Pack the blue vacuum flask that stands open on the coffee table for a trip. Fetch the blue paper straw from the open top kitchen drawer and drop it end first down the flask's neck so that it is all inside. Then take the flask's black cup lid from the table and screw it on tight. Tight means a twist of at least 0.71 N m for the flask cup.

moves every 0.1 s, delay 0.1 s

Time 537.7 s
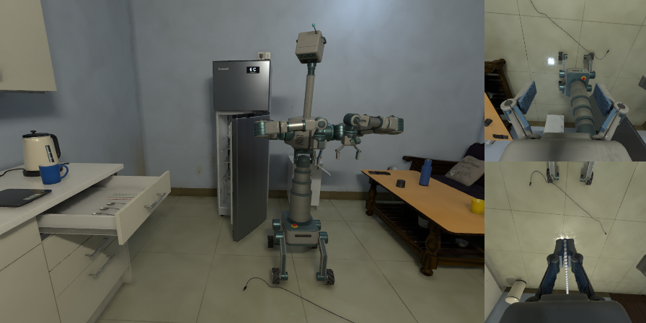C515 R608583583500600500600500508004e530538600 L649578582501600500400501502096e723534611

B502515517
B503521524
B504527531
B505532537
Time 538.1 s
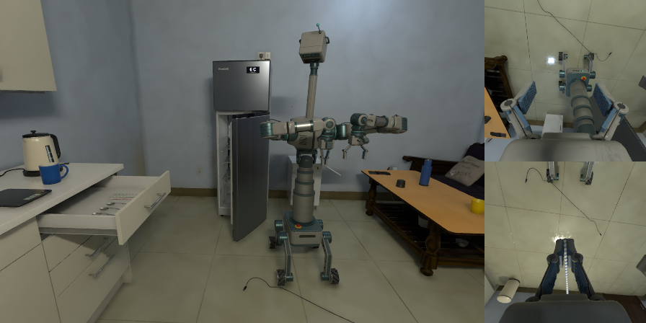C515 R621583581500600500599500514004e541538595 L662578583501600500400501496096e733534616

B506537543
B506541549
B506546554
B507550559
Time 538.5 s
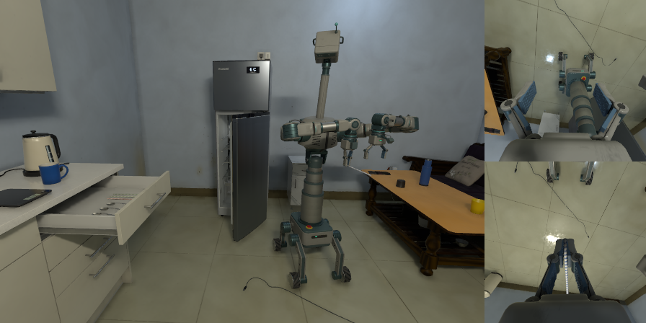C515 R654583581500600500596500528004e571538584 L694578588501600500402501482096e758535630

B508554563
B508559569
B508562572
B508566575
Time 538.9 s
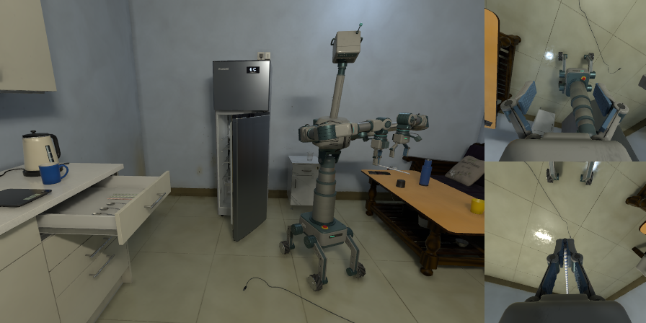C515 R699583587500600500589500546004e615538575 L737578602501600500407501463096e790534655

B508568578
B508570581
B508571583
B508572584
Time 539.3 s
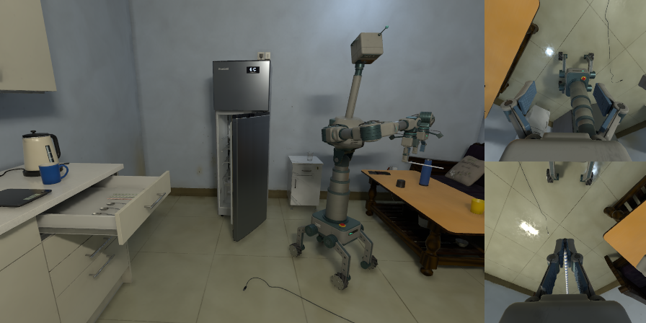C515 R751583608500600500575500566004e672538575 L785578632501600501419501442096e823534694

B508572584
B508572584
B508572584
B508571582
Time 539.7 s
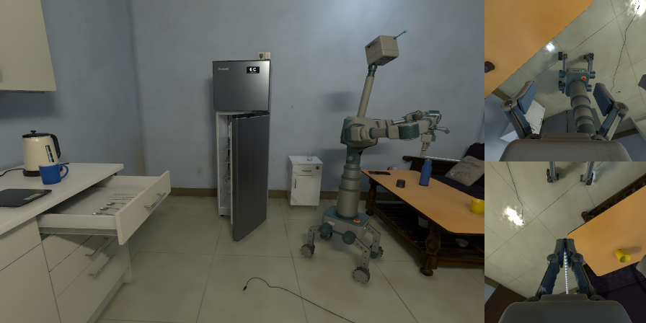C515 R799583643499600500556500583004e731538591 L826578674500600501436501423096e847534745

B508571582
B508569580
B508567578
B507564574
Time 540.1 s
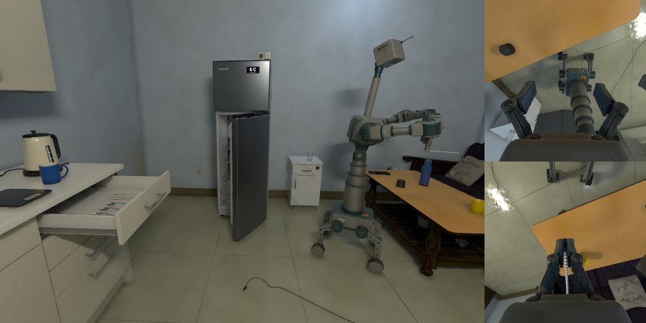C515 R836583687500600500534500594004e782538620 L854578724500600501457501410096e857534797

B507560569
B507556566
B507553563
B507549557
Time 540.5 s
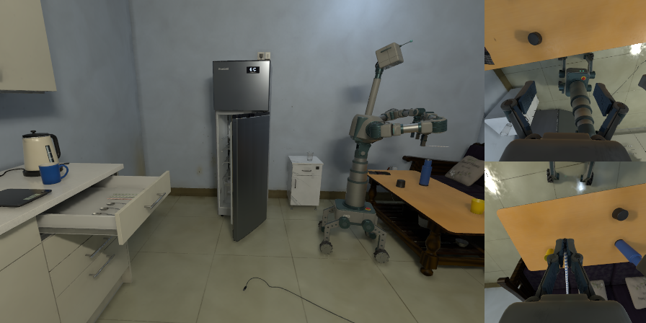C515 R857583731500600499513501599004e820538654 L867578771500600500477500403096e855534844

B506544551
B505539546
B505534540
B505529534
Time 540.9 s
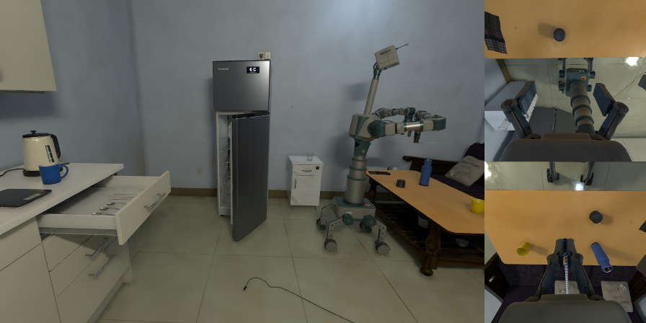C515 R867583765500600499498501600004e843538685 L871579806500600500492500400096e847534877

B504524528
B503518521
B502512514
B501506508
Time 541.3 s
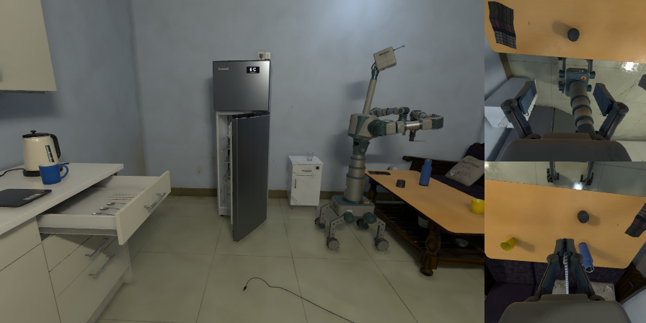C515 R870583783500600499490501600004e853539703 L871579824500600500500500400096e841534895

hold
hold
hold
hold
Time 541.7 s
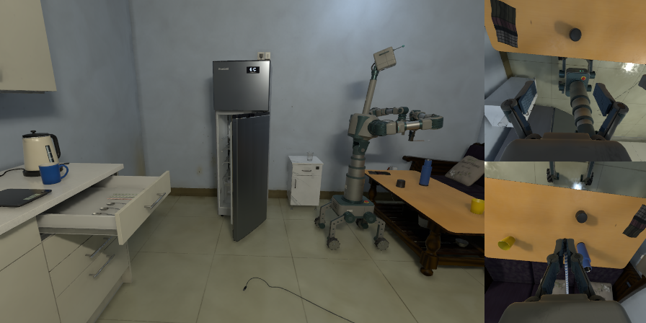C515 R870583784500600500490500599004e854539705 L870578825500600501501501400096e840534897

hold
hold
hold
hold
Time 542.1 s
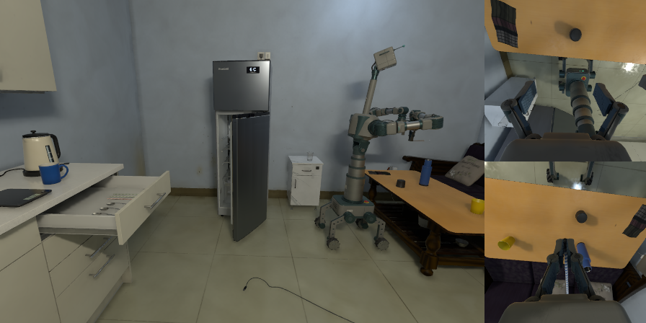C515 R870583784500600500490500599004e855538706 L870578825500600501501501400096e839534898

hold
R499499499 L499499499
R499502499 L499501499e503508499
R499506499e503515501 L499506499e505517499
R499511499e505523501 L500511499e506524499
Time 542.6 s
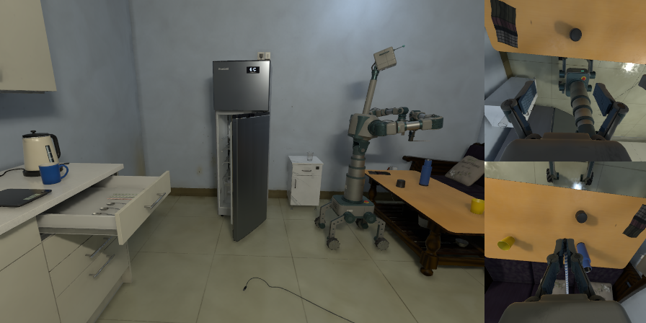C515 R870584784500600500490500599004e855539706 L870579825500600501501501400096e840535898

R499516499e506527502 L500516499e507529499
R500520499500500501500e506529501 L500520500e508532499
R500522500e506530501 L499522499500500501500e508532500
R498523500e507531501 L498523499e508532499
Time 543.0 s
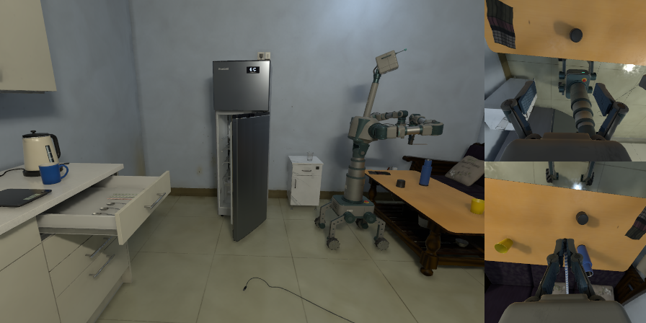C515 R871592784499600500490500599004e857550706 L871588825500600501500501400096e842547899

R499521499e507530501 L499521499e508531499
R499521499e507529501 L500521500e508531499
R499521499e507529501 L499520500e508530499
R499520500e507529501 L499520499e508529499
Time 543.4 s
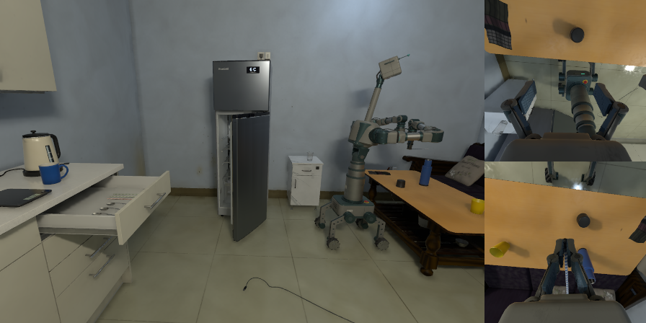C515 R870603784499600500490500599004e860563706 L871598825499600500500500400096e845561899

R499518500e507527502 L499518499e508528499
R499519499500500501500e507527501 L499520499e508528499
R499519499e507527501 L499519499e508527499
R499518499e507526501 L499518500e508527499
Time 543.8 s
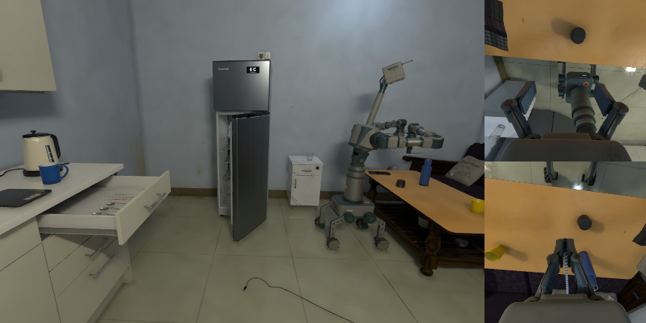C515 R871612784498600500490500599004e863574707 L871608825499600500500500400096e848573899

R499519500e508527502 L499518500e508527499
R499519500e508528502 L499519499e509528498
R499520499e508528502 L499520499e509528498
R499518499e508527502 L499518499e509527498
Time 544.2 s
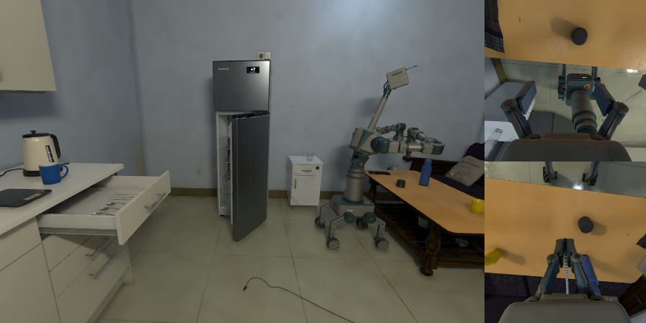C515 R871621784498600500490500599004e866586707 L871616825499600500500500400096e851584899

R499518499e508528502 L499518500e509528498
R499518500e508527502 L499519499e509527498
R499519500e508527502 L499519499e509527498
R498518499e508527502 L498517500e509527498
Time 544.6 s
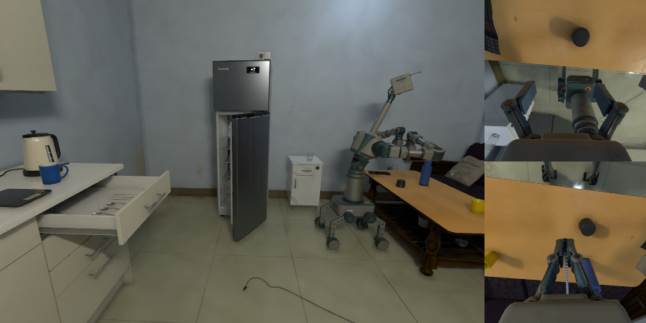C515 R871629784498600500490500599004e870597708 L871625825499600500500500400096e855596899

R498516499e508526502 L498516500e509526498
R499516499e509526503 L499516499e509525498
R499518500e509529504 L499518499e510527498
R499519500e509530504 L499519499e510529497
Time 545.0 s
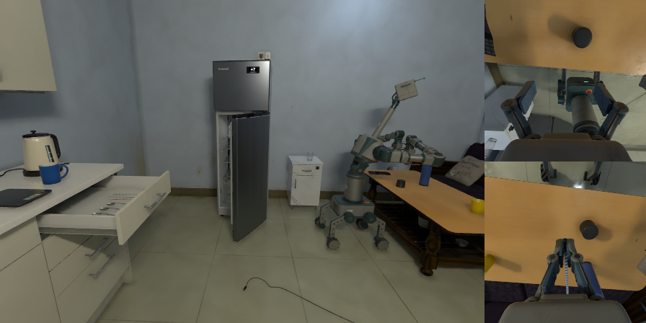C515 R870638784498600500490500599004e873608709 L871633825499600500500500400096e859607899

R499517500500500499500e509528504 L499517499e510527497
R499512499e509525505 L498512499e510523497
R498508499e508520505 L498508500501500499500e509519497
R498503500500500499500e504512503 Le506512498
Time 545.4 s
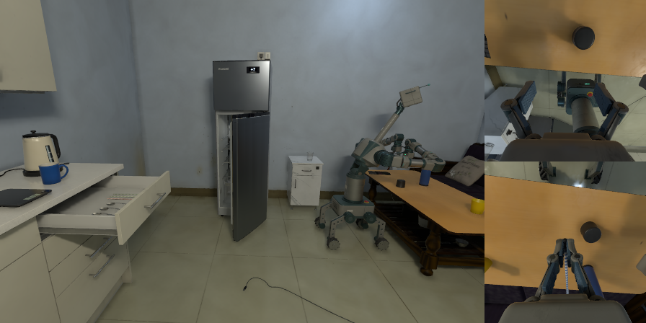C515 R870645784499600500490500599004e877620710 L870641825499600500500500400096e863617898

R498498500e501505502 L498498499500500499500
R498498499
hold
hold
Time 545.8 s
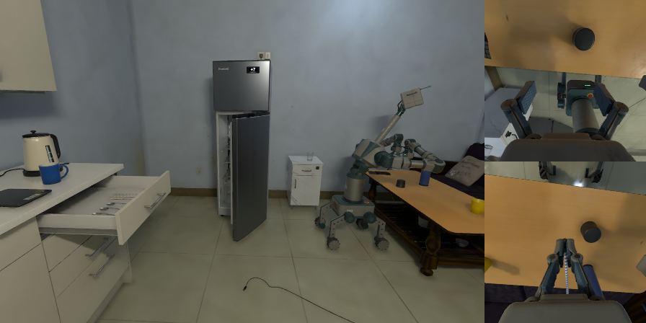C515 R870645784500600500490500599004e879622712 L870640825501600501500501400096e864619897

hold
R501495501502502502500e499495494 L500501498500498500500
R505490502505505505500e497488488 L502503496500495500500e500498501
R509484503509510510500e495484482 L504506494500492500500e499492502
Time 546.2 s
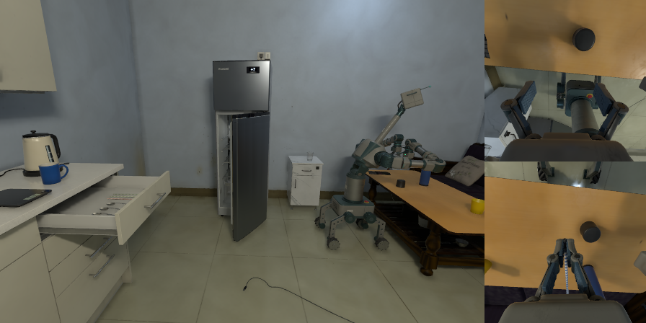C515 R871644785498600502492498600004e878621711 L871641825500600501503501400096e864620897

R512479505512514514500e493483479 L506508493500490500500e499491502
R516474507515517516500e493488480 L507509491499487501500e500492500
R517471507517518517500e494501484 L507510491499486500500e500492499
R518470508518519518500e496510488 L508512490500486500500e501491498
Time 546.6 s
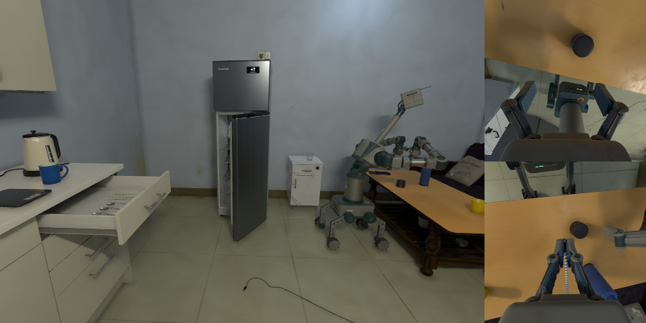C515 R877634788479595523516480597004e876613703 L874646822499600500520501402096e864615897

R518470508518519518500 L508511490500486500500e502491497
R519471508517519518500 L508511490499485500500e502493496
R520471508517519517500 L508511491499485500500e503498495
R522472509518521515500e498519495 L507511492500485500500
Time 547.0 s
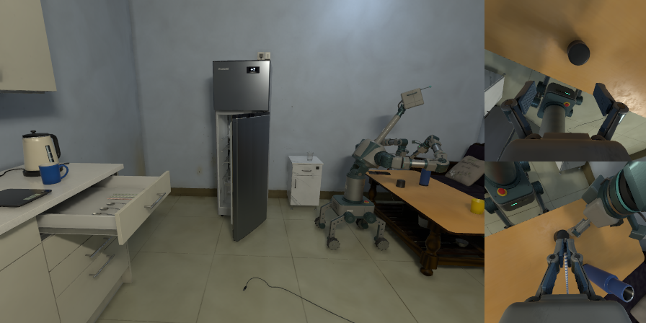C515 R885622791466577553549467581004e874617698 L878652818499600500541501409096e865611896

R525476510518522513500 L507513492500486499500
R528479511517524511500 L506514493500486499500
R530480512517525509500 L503514495500486500500
R531480512517526508500 L502515496499485500500
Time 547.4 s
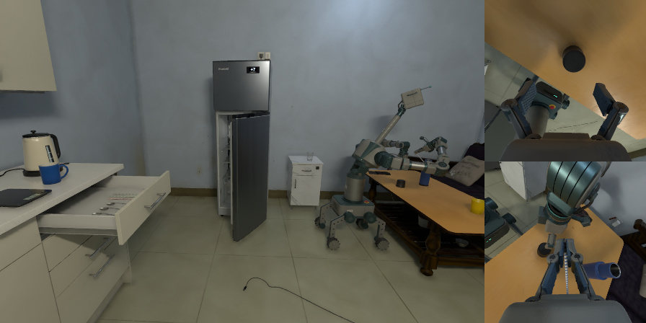C515 R897611796476554580578462550004e873623695 L881658815499600501560501420096e867612893

R532481512516526508500 L502516497499485500500
R532482511516526508500 L501517498500486500500
R532481511517527507500 L501516498500486499500
R533481511517527508500 L502516497500485499500
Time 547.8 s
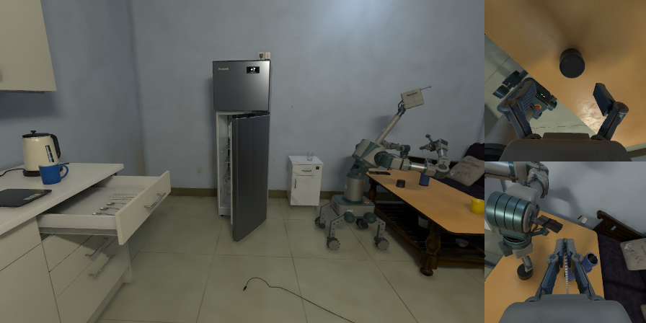C515 R912603801504532595594466507004e871627692 L882666814499600500576501435096e867616892

R533482510516527508500 L502516497500486500500
R533482510516527507500 L502517497500486500500
R531481510516526507500 L501516498500486500500e501508497
R527482510515524507500 L501514498500487500500e501508498
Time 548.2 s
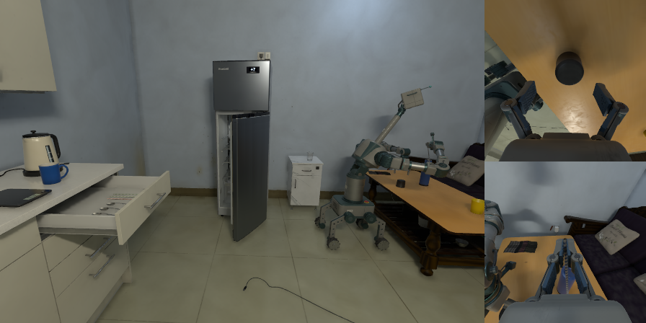C515 R927596805539512591591482464004e871624691 L883674813499600500588501453096e868621891

R524484509514521506500 L501512498500488500500e501514497
R518488506511516504500 L500510499500491500500e500514498
R512492503507512502500 L501506499500494499500
R504494502
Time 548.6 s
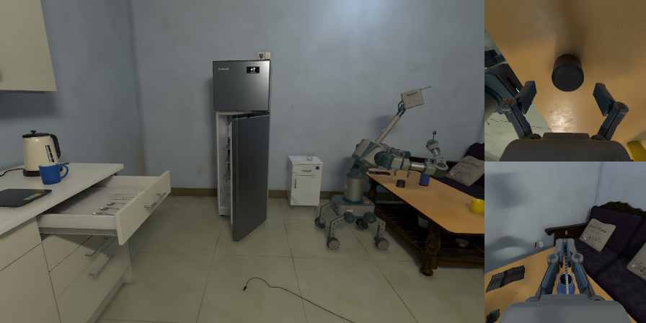C515 R937590808561501579579498439004e874626699 L884679812499600500595501468096e868625890

R500497501501502500500
R499499500501501500500
hold
hold
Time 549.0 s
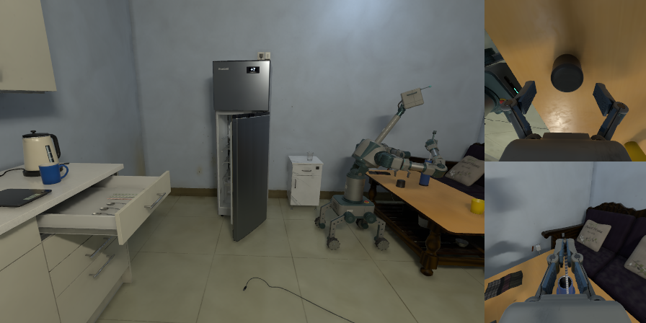C515 R938590809564500577577500436004e875628702 L884680812500600500595500469096e868625890

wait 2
R498498501 L499498500
L498497500
hold
L499498500
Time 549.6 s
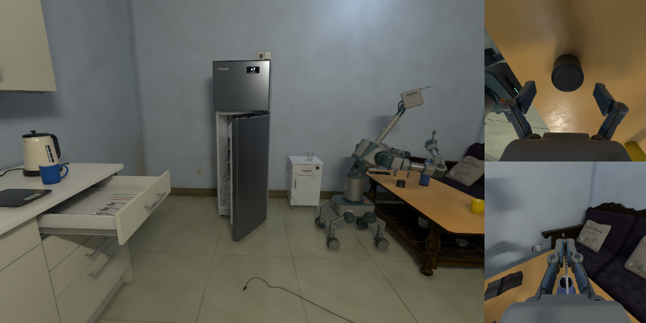C515 R938590809564500577577500436004e875628702 L884679812500600500595500469096e868625890

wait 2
R502498505 L500500499
R505498510 L500502498
R510498518 L501505498
R515498523 L501508497499500500500
